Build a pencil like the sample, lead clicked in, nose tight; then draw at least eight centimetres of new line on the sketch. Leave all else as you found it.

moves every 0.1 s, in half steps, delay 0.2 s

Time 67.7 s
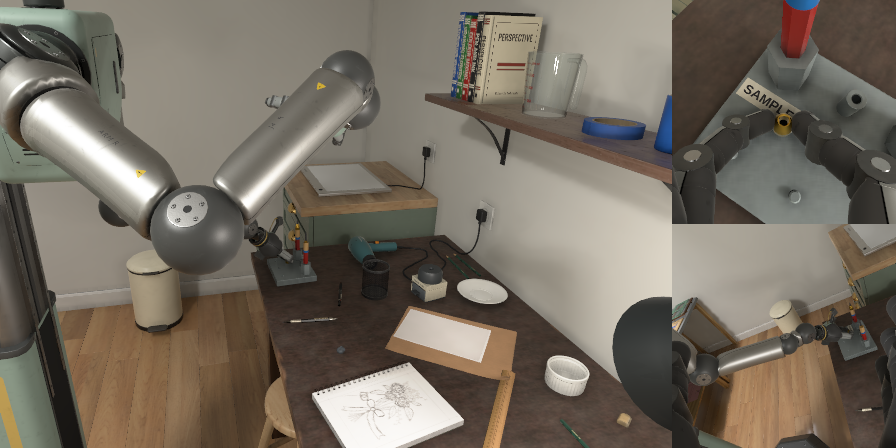C522 R488542486465525590589538524126t500425645i523574647m500574647r477574647e463555373 L463683608547571553575500434009t500514645i523409638m500487647r477409638e370608526

L498484501
L501470497
L505454496i500504502
L509436491i500506504
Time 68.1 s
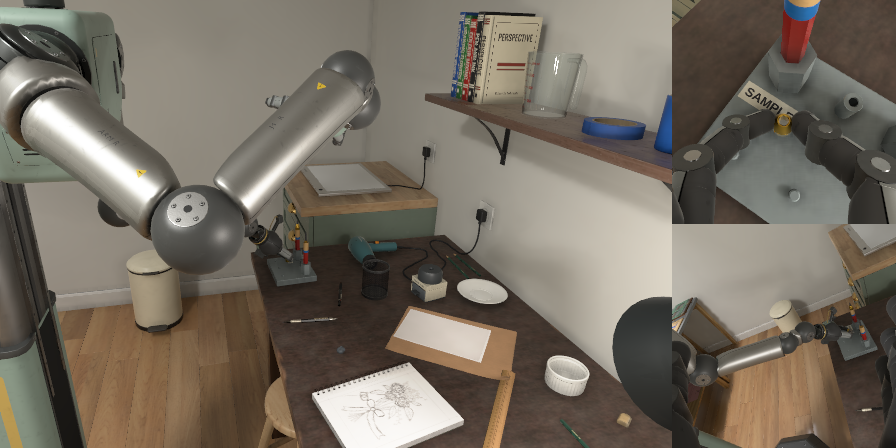C522 R488542486465525590589538524126t500425645i523574647m500574647r477574647e463555373 L463680609547571553575500434009t500514645i523410639m500487647r477412641e370608525

L515420486e498498487
L521412479i500505503e503498488
L522410476i500502501m500510496e509498487
L525412473e515498489
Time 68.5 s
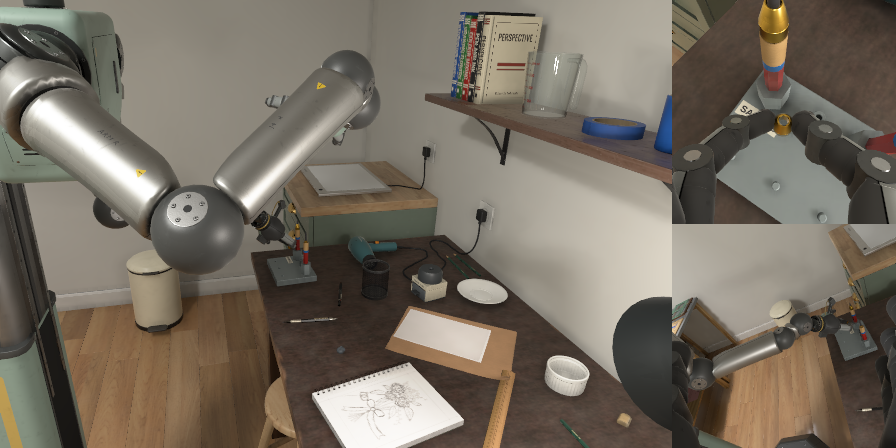C522 R488542486465525590589538524126t500425645i523574647m500574647r477574647e463555373 L466666606547571553575500434009t500514645i523415642m500487647r477413641e369608522

L527418469e521498492
L529438464e524498495
L532456460e529498495
L529478464e525498497
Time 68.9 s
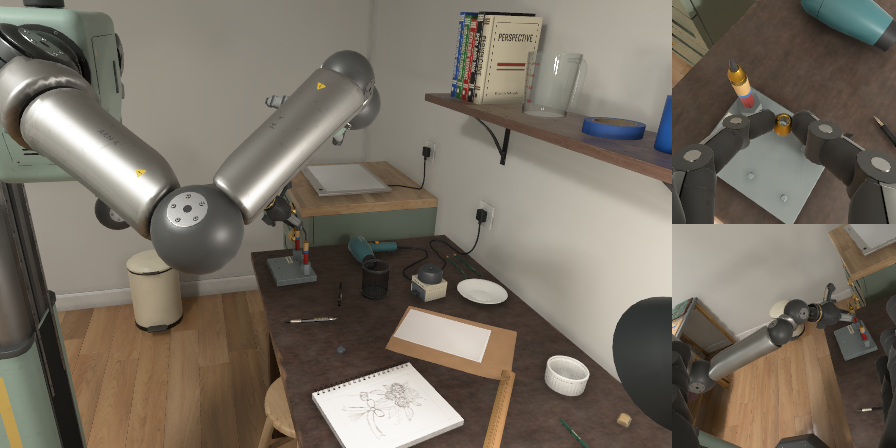C522 R488542486465525590589538524126t500425645i523574647m500574647r477574647e463555373 L472647599547571553575500434009t500514645i523416643m500487647r477413641e371607519

L527490469e517500507
L517504481e506502517
L506510493e499502516
L499508498e498500510
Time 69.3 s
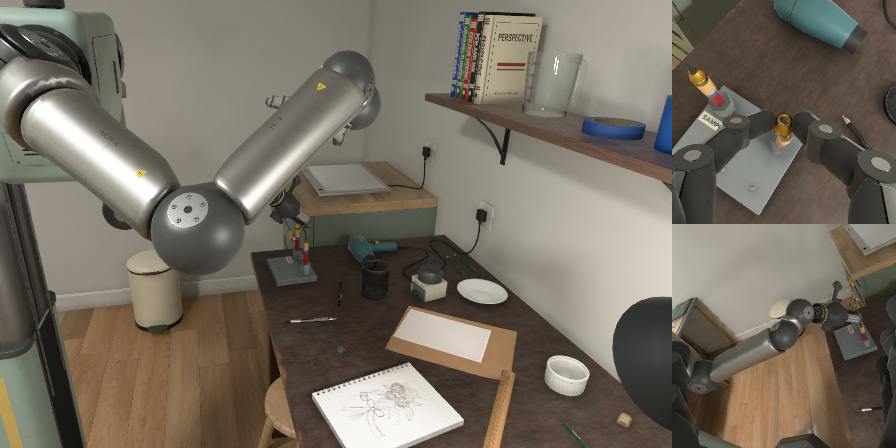C522 R488542486465525590589538524126t500425645i523574647m500574647r477574647e463555373 L479643592547571553575500434009t500514645i523416643m500487647r477413641e376607519

Le500500504
hold
hold
hold
L499500503
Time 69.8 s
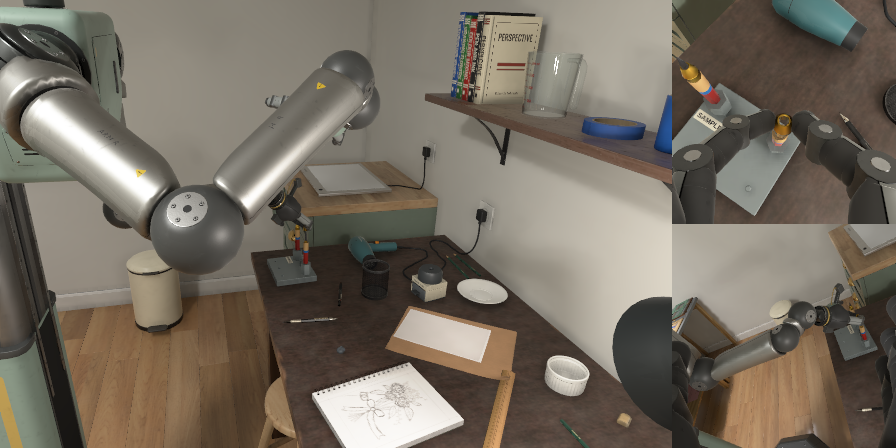C522 R488542486465525590589538524126t500425645i523574647m500574647r477574647e463555373 L479645591547571553575500434009t500514645i523416643m500487647r477413641e375607521

L500504504
hold
L498502501
L498504501
L496506502
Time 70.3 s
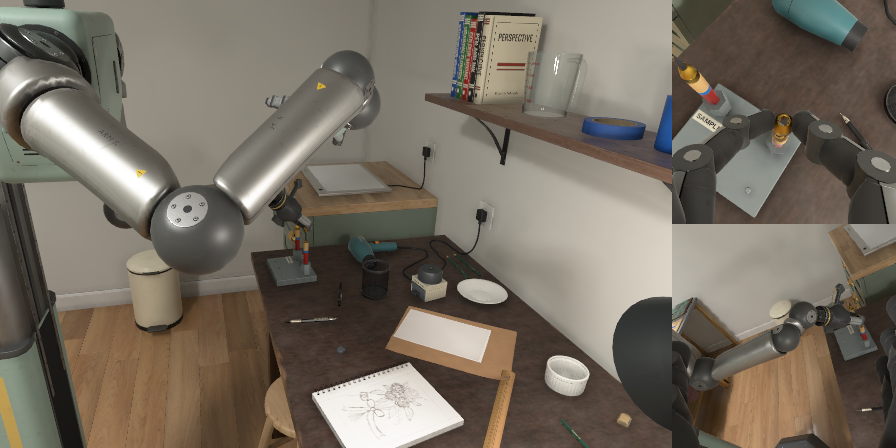C522 R488542486465525590589538524126t500425645i523574647m500574647r477574647e463555373 L479646592547571553575500434009t500514645i523416643m500487647r477413641e375607522

L496506502
L498508501
L498508501
L498508501
